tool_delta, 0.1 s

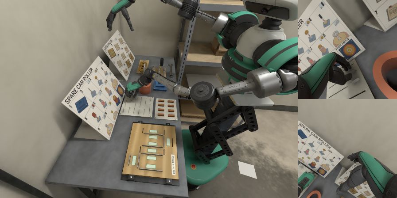R -142 224 785, 3 100 -1, -100 3 1, 96, tips 15 -12 123, 21 106 124, 4 106 125, -13 107 122, -28 104 102. L -95 614 692, -10 100 -2, 99 9 -9, 12, tips 15 -33 124, 23 -60 126, 7 -61 126, -10 -40 66, -22 -39 59. Base. Camera 657, 2 68 73, 100 -3 0

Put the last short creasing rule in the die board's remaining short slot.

R500500500 L499500506500500500501t500500500r500500500l500500499 B500500500
